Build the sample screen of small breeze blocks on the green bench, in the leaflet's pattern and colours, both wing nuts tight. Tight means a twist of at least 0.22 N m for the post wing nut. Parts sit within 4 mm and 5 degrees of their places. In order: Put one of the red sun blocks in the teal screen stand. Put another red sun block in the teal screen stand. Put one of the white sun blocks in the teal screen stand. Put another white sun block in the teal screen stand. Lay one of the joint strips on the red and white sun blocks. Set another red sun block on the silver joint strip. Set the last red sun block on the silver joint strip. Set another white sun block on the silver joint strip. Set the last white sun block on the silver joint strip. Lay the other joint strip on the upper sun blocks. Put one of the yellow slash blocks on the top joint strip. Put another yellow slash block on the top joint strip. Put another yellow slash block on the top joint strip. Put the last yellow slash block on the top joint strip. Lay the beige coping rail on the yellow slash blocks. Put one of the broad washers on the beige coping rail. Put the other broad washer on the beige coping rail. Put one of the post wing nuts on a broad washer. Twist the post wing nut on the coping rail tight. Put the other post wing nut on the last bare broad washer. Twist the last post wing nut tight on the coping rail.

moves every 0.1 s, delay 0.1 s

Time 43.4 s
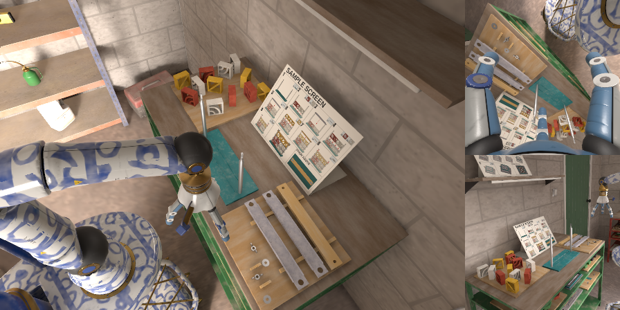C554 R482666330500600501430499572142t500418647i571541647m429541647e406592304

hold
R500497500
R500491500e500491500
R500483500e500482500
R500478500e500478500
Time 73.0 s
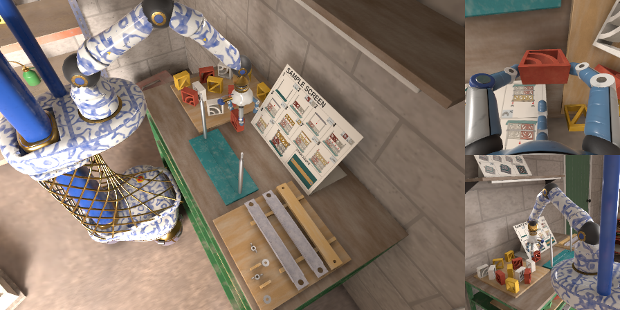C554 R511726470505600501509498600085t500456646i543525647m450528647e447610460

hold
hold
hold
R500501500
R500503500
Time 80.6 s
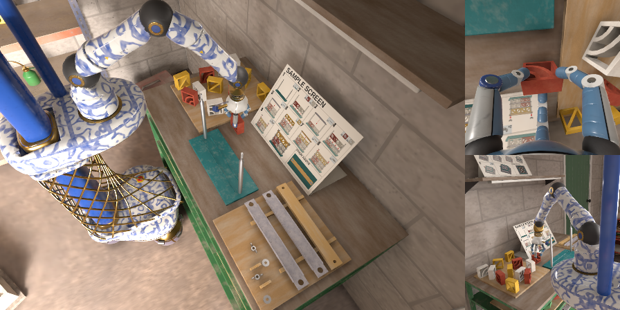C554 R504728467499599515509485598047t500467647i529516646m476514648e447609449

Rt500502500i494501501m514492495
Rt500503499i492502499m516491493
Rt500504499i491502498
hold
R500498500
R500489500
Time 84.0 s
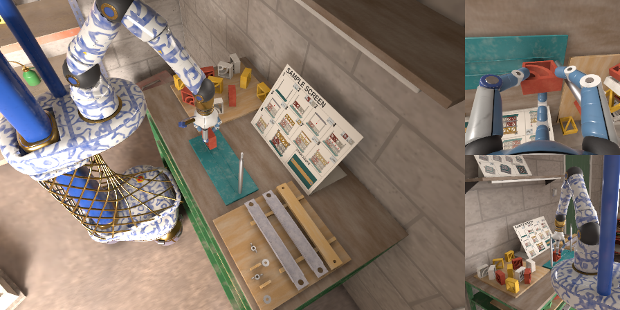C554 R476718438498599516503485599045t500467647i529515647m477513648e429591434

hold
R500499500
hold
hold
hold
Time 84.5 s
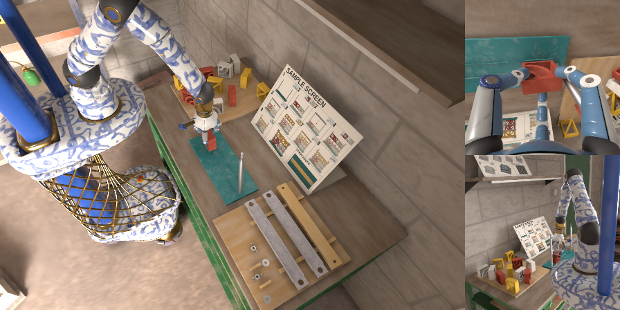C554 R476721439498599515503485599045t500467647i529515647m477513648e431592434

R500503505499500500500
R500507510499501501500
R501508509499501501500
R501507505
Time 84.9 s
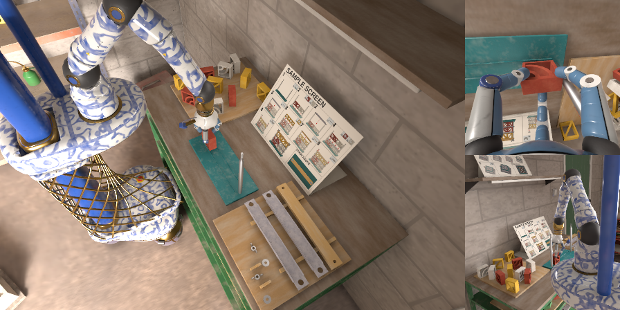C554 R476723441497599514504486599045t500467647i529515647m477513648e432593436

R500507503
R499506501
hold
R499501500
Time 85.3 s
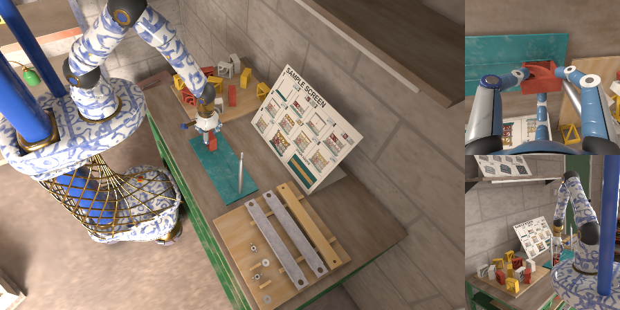C554 R476725442497599514504486599044t500467647i528515647m477512648e434595436

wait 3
Rt500501500i500501500m502500499
Rt500501500i499500500m501500500
Rt500499500i501501500m499500500
Rt500498500i501501500m499500500
Rt500497500i502502500m499501500
Rt500496500i503502500m499501500
Rt500491500i507505500m491506499
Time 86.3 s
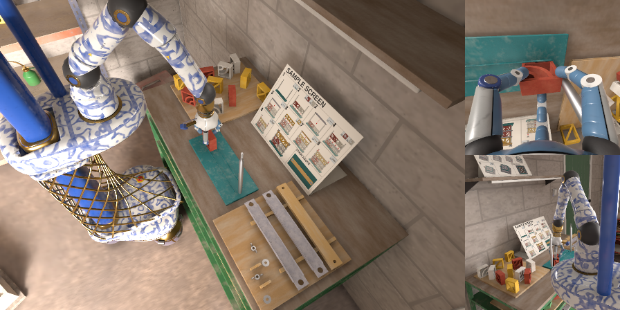C554 R476726442497599514504486599049t500465647i530515647m474514648e434595436

Rt500491500i507505500m489507499
Rt500495500i503504500m491506499
Rt500500499m496503499
R500498500t500502500
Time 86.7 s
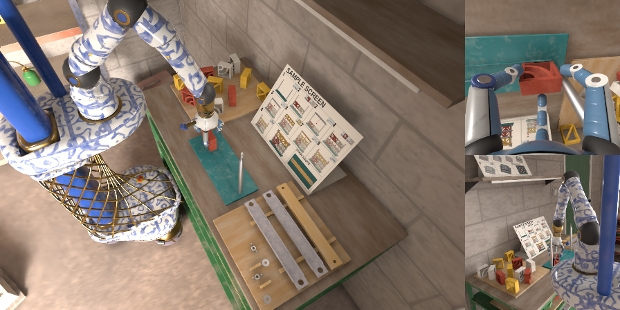C554 R476726442497599514504486599067t500457647i536520647m464520647e434595436

R500489500e494493507
R496480500500501500500i500500499e487486508
R480481499499503500500
R462487496499504500500
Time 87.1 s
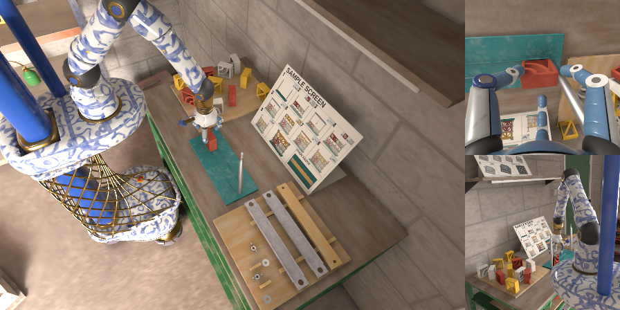C554 R474720442498599514505486599066t500459647i535521647m464520647e431592438

R447491497499505499500
R441491503498507499500
R457489524497508500500
R477487545497508500500
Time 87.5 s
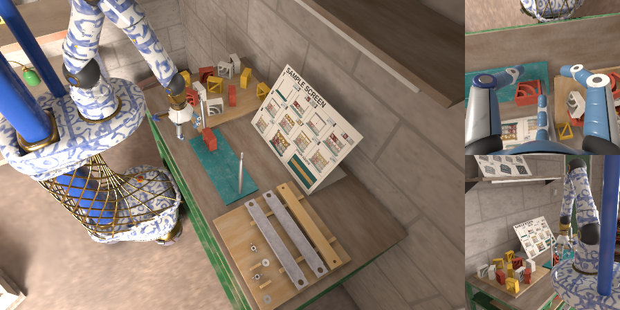C554 R452716442501599511515489598066t500459647i536521646m464520647e417582439

R491487558498507500500
R500488561498507500500
R519491557498507500500
R539494551499507499500
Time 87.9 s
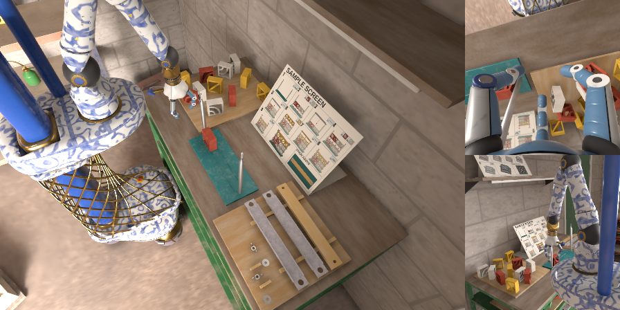C554 R449710467503600507526493596066t500459647i536521646m464520647e408577454

R550497544499507499500
R554498541499507499500
R556498541499507499500
R555498539499506499500
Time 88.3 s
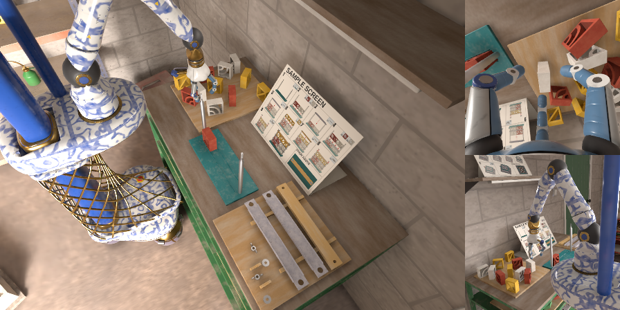C554 R471709487504600503536495593066t500459647i536521646m464520647e417583467

R553498537499506499500
R549500535499506498500
R538509527499505498500
R524517516
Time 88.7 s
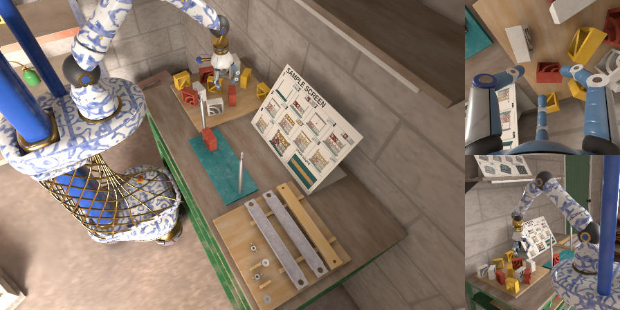C554 R492709503504600500545498589066t500459647i536521646m464520647e428595478

R512519507500501499500
R504517501
R501510499
hold
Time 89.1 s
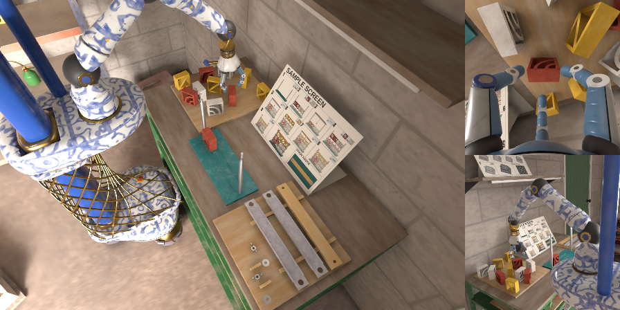C554 R496716506505600500546498589066t500459647i536521646m464520647e434603483

hold
R500500500
hold
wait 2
R501507502500499500500
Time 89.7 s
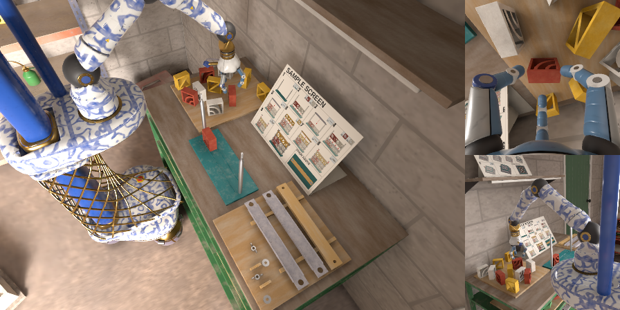C554 R496717506505600500546498589066t500459647i536521646m464520647e434603482

R502514504
R502515504500499500500
R501513502
R500511501
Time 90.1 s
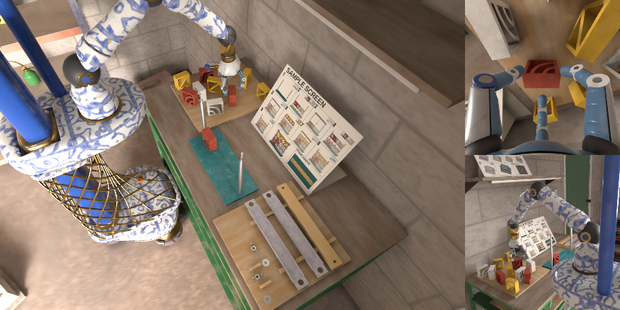C554 R497722508505600500545498589066t500459647i536521646m464520647e437607484

R500509500
R500505500
hold
hold
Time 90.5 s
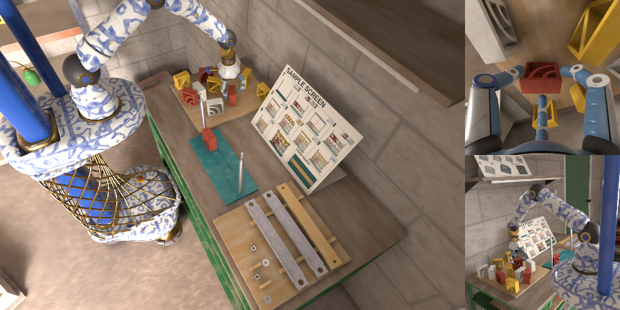C554 R497725508505600500545498589066t500459647i536521646m464520647e438609484

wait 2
Rt500509500i492495501m510494501
hold
Ri493496500m511494500
Rm510495499
Rm509495499
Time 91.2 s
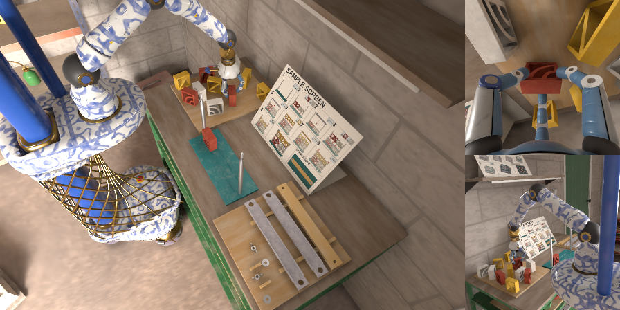C554 R497725508505600500545498589049t500467647i529517647m473515648e438609484

Rm513493497
Rm514493496
Rt500502499i496501499m516492494
Rt500503499i494502499m516491493
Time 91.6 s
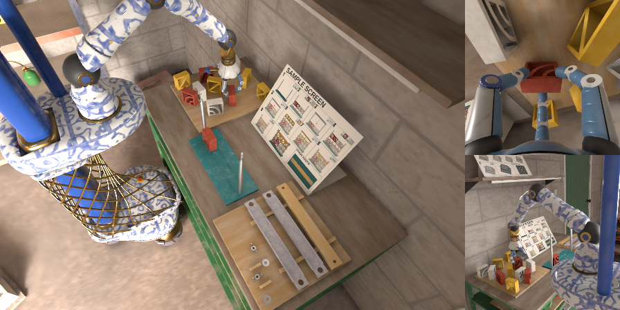C554 R497725508505600500545498589046t500467647i530515647m477513648e438609484

Rt500505498i492503499
Ri490505498
hold
R500498500
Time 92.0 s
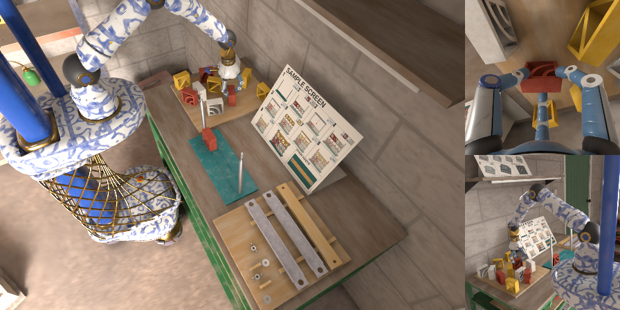C554 R497725508505600500545498589045t500467646i530515647m478513648e438609484

R500489500
R500477500
R500462500
R500452498
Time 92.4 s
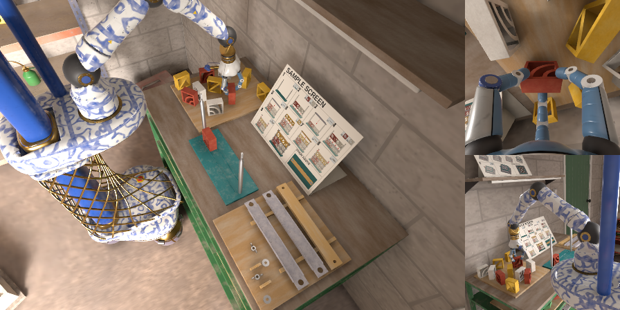C554 R497721508505600500545498589045t500468646i529516647m477513648e436606484

R500450488500498500500e481475488
R499453475500496500500
R499466458500493500500
R499481444500491501500
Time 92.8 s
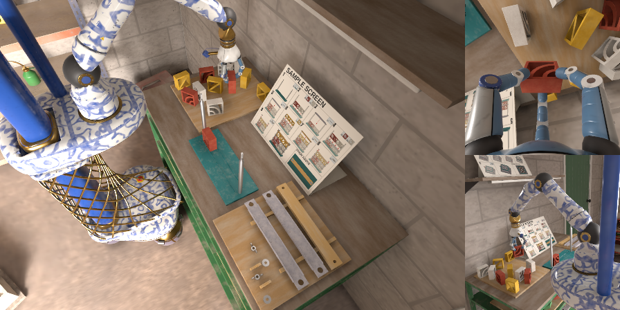C554 R497700502506600501542497591045t500468646i528517647m477513648e428595478

R499493437499490501500
R498499437499490501500
R497504438500490501500
R498507439500490500500
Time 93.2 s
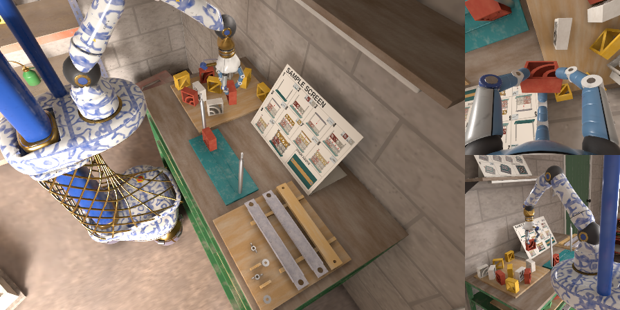C554 R497695476505600501528497596045t500468646i528517647m477513648e426589464

R498509438499490500500
R498509439499490500500
R497509442500491501500
R497510446500492501500
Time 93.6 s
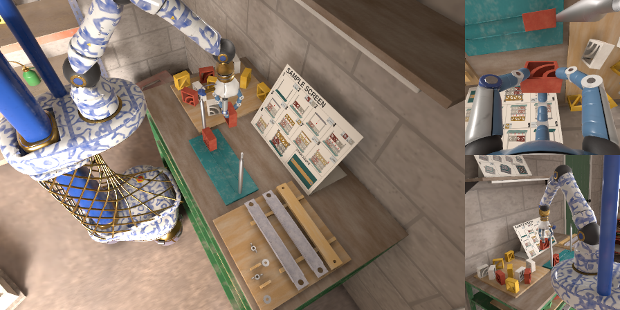C554 R496699449505600502513497599045t500468646i528517647m477513648e428588450

R495513458499493500500
R491517471499496499500
R487522483
R486524489500499500500
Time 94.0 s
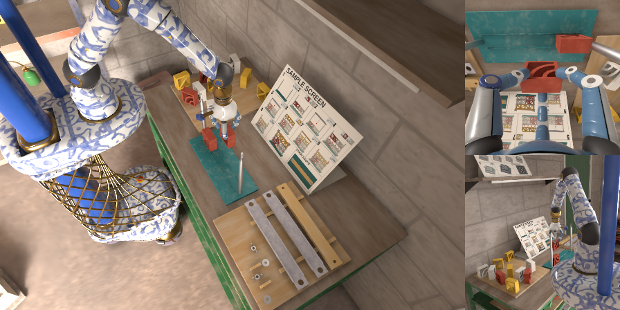C554 R494706430505600503503497600045t500468646i528517647m477513648e430591441

R486525493
R485525494
R488520496
R492513497
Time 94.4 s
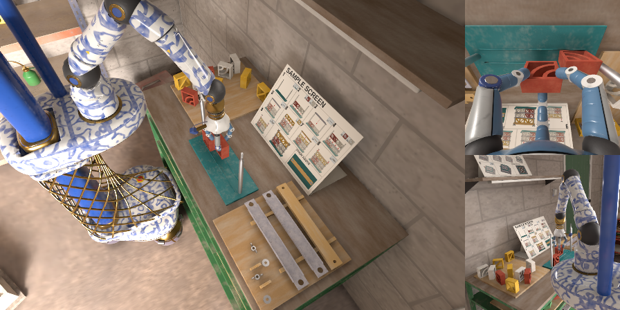C554 R488717426504600503502497600045t500468646i528517647m477513648e433594437

R496506498
R498501499
hold
hold
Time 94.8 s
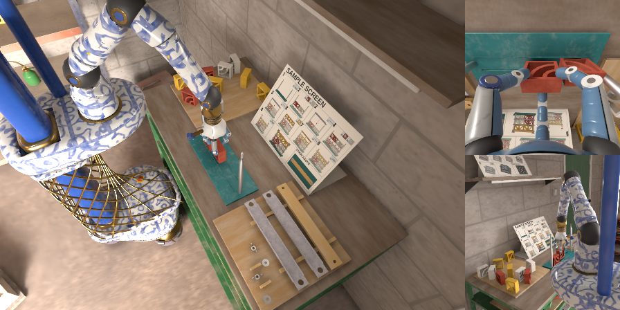C554 R485721425505600503502497600045t500468646i528517647m477513648e434595436

hold
R497503504
R495506508500500499500
R496507507
R497506504500500499500
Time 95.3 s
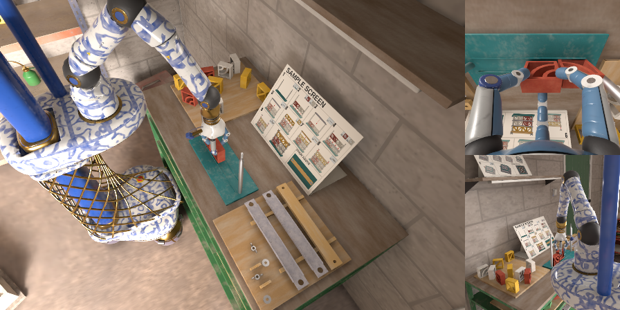C554 R484723426505600502502497600045t500468646i528517647m477513648e434595436

R498506501
R499506501
R500504501
hold
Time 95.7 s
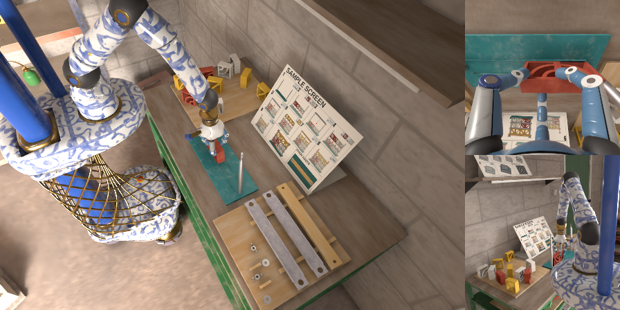C554 R484725427506600502502498600045t500467646i528516646m476513648e435596436

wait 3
Rt500501500i500500501m502499499
Rt500501500i499500500m501500500
Rt500499500i501501500m499500500
Rt500498500i501502500m500501500
Rt500497500i502502500m499501500
Rt500497500i503502500m498501500
Rt500491500i508506500m491506499
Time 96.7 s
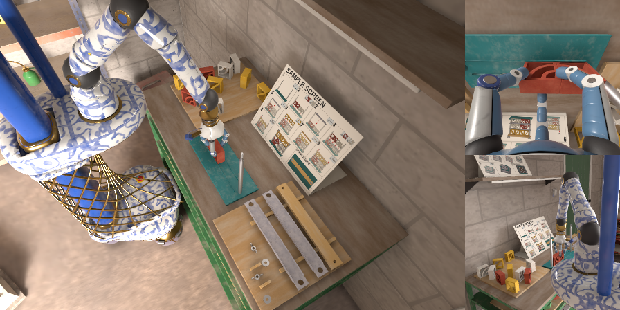C554 R484726427506600502502497600050t500465646i530516646m474514648e435596436

Ri508505500m489507498
Rt500495500i504503500m492506498
R500498500t500501500i501500500m496503499
R499489500i499499500m499501500
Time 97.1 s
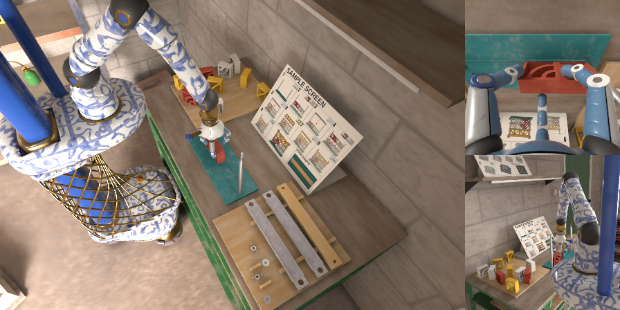C554 R484726427506600502502497600068t500457646i537521646m465520647e435596436

R496480501
R481482505500498500500e482482507
R464488510500496500500
R451492515500495500500
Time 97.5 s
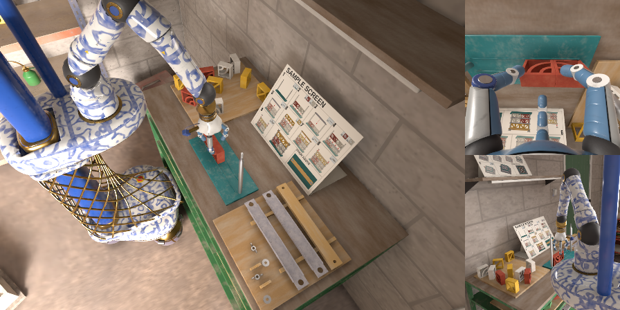C554 R480720428506600502500498600067t500459646i536521647m464521647e430591438

R442494519501493501500
R444495525501492501500
R454495533500492501500
R474494547500492501500
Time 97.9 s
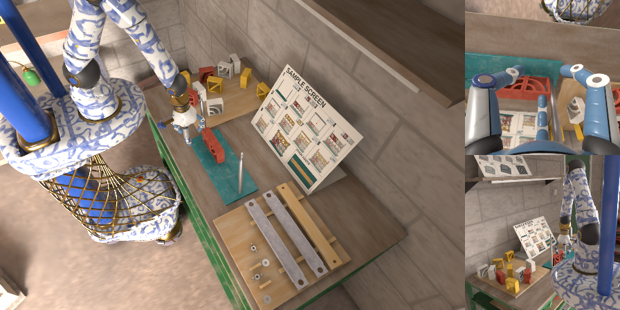C554 R457717437507600503491497600067t500459646i536521647m464521647e417581440

R493494560500492501500
R496495565500492502500
R495495565501493501500
R504495563501493501500
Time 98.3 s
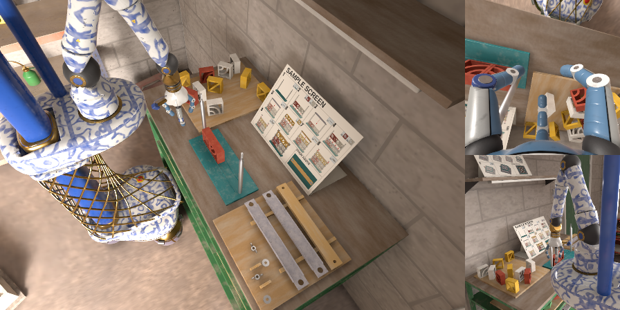C554 R449714461505600503479498598067t500459646i536520647m464521647e411578453

R518496560501493501500
R528497559501493500500
R532497558501493500500
R534496558501492500500e517517528
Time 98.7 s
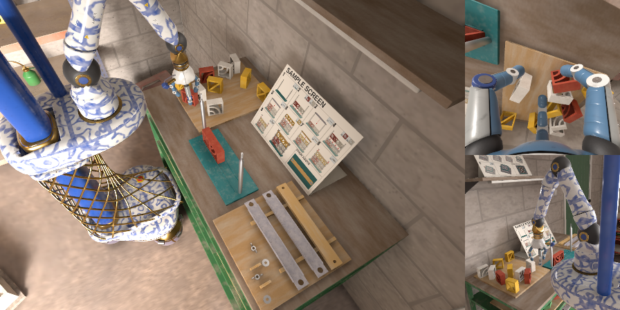C554 R455712487504600503468498595067t500459646i536520647m464521647e413581466

R534497558501492500500
R533497558501493499500
R534496558501493499500
R534496558500493499500
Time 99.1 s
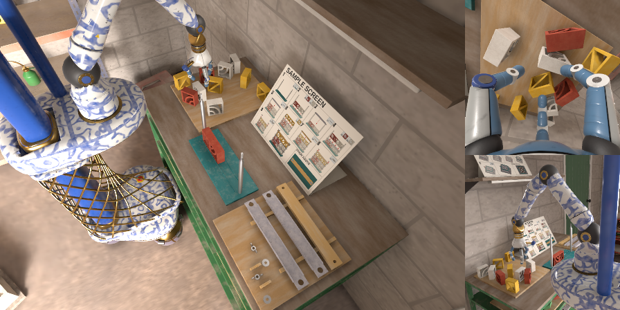C554 R469711513503600504458498591067t500459646i536520647m464521647e421589478

R533497558500493499500
R532498557501493500500
R530499551501494500500
R523508537501496499500
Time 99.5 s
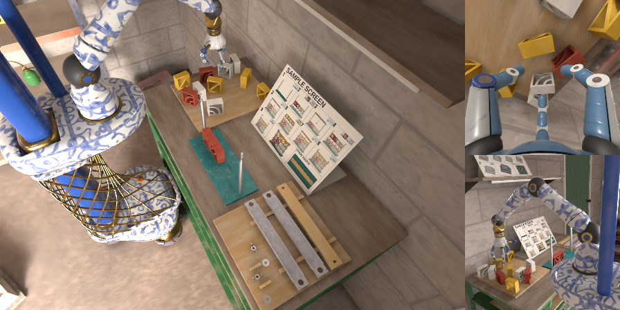C554 R483709539502600503448498585067t500459646i536520647m464521647e430604490

R513517524501497499500
R507519511
R503517503
R501509500
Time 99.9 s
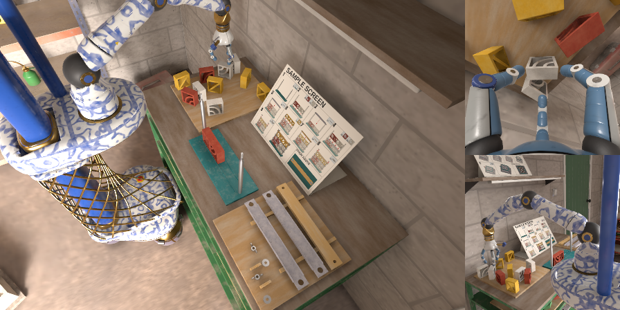C554 R489715550501600504444498583067t500459646i536520647m464521647e435618497

R500503499501500499500
hold
hold
hold
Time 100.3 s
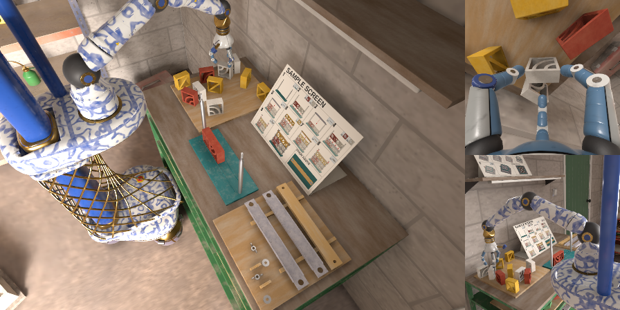C554 R490717550502600505444497583067t500459646i536520647m464521647e435618498

R500507501500499500500
R500513502500498500500
R500514501500498500500
R500512500
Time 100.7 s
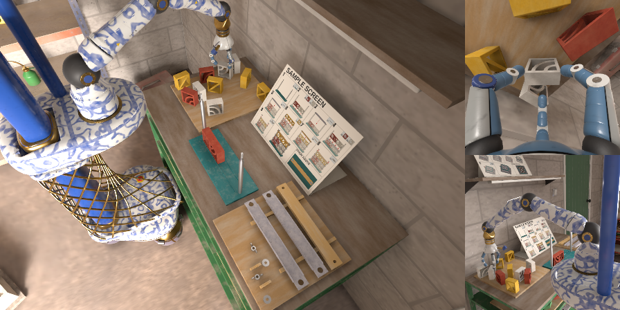C554 R490720551502600505443497582067t500459646i536520647m464521647e436620498

R500511500
R500509500
hold
hold
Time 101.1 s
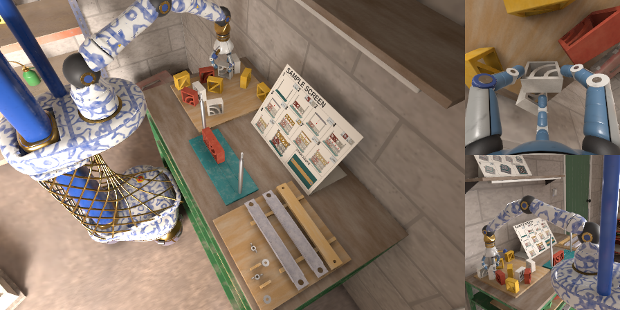C554 R490725551502600505442497581067t500459646i536520647m464521647e437623499

R500500500
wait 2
Rt500509500m508495500
Ri491495500m510494501
Ri489494500m510494500
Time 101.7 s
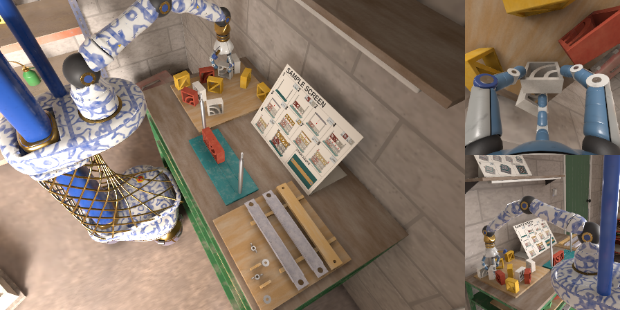C554 R490725551502600505442497581061t500463647i535520646m467519647e437623499

Rm511494499
hold
R500500500m510495499
Rt500501500m512494498
Rt500502500m513493497
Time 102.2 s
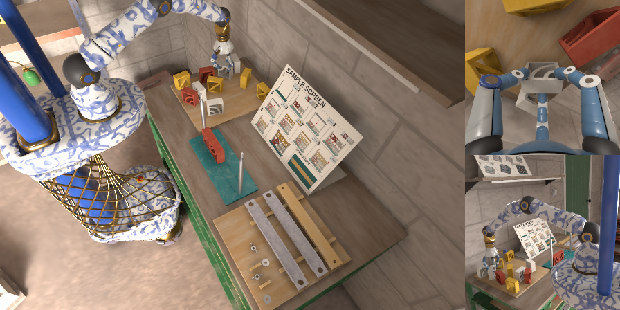C554 R490725551502600505442497581045t500467647i527515647m475514648e437623499

Rt500503500m515492495
Rm516491493
Rt500504499m516491493
hold
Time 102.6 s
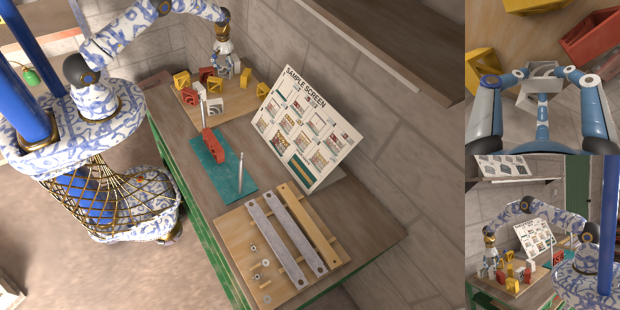C554 R490725551502600505442497581044t500467647i529513647m478513648e437623499

R500499499
R500490500
R500478500
R500463500
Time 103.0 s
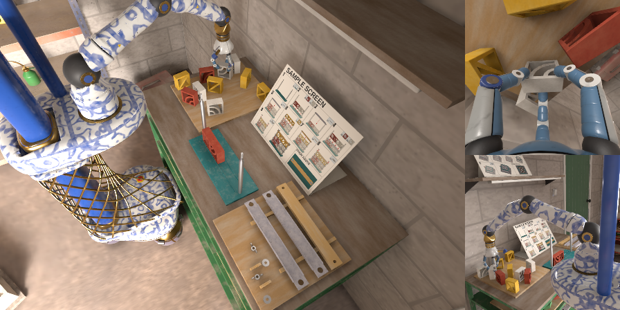C554 R490724551502600505442497581044t500467647i530513647m479514648e437622499

R500453498500499500500
R504452488500498500500
R509458476500496501500
R515474460500494501500
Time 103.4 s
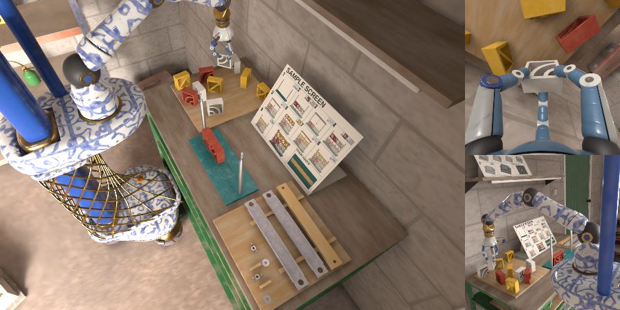C554 R490706549503600505441498581044t500467647i530513647m479514648e434612494

R519492448499492500500
R521499443499491500500e507488472
R519500447500491501500e508493474
R515506458500493501500
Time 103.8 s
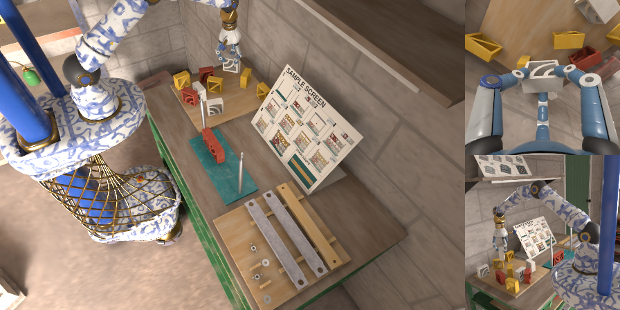C554 R498699528502600505432498573044t500467647i530513647m479514648e436605482

R511514470499495500500
R506522484
R502528494
R500531499500500500500
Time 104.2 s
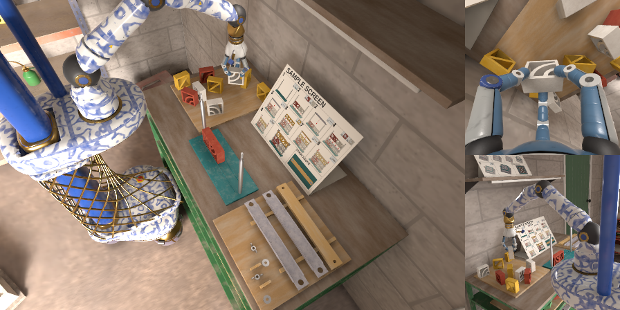C554 R504705514501600505426498567044t500467647i530512647m479514648e440606475

R499529500
R499526500
R499524500
R500517501
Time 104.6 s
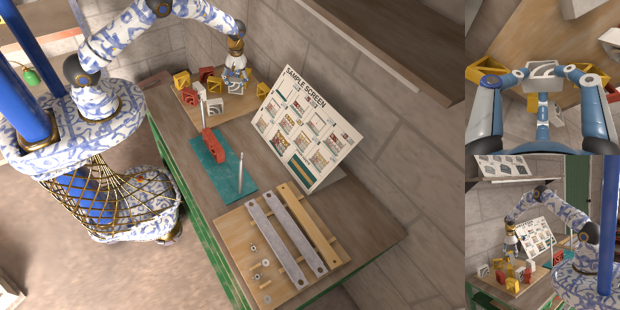C554 R503719514501600505426497567044t500467647i530512647m479514648e444612477

R500510500
R500507500
R500505500
R500502500
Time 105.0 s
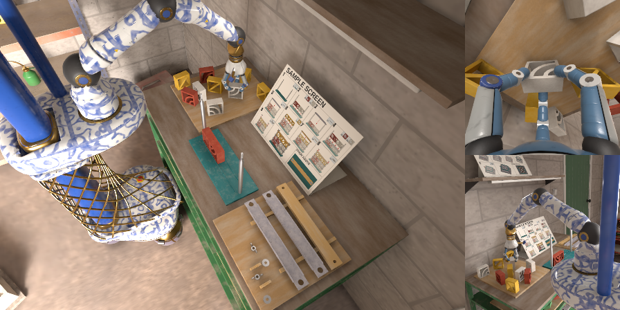C554 R504725514501600505426497568044t500467647i530512647m479514648e445616478

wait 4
R500501500t500501500i497501500m501499500
Rt500501500i499500500m501500500
Rt500499500i501501500m499500500
Rt500498500i502501500m499500500
